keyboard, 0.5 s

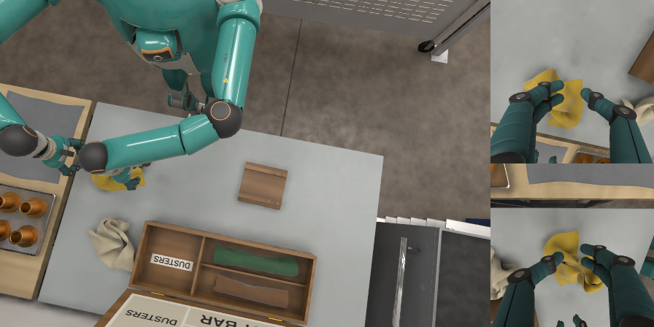R -514 840 156, 0 100 1, 14 -1 99, 24, tips 0 -21 145, 12 20 147, -12 20 147. L -334 842 114, 0 100 0, 8 0 -100, 25, tips 0 21 146, 12 -20 147, -12 -20 147. Base. Camera 1804, 0 99 17, 100 0 0

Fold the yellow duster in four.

R> d3 f7 s1 e19 L> a9 f8 s1 q1
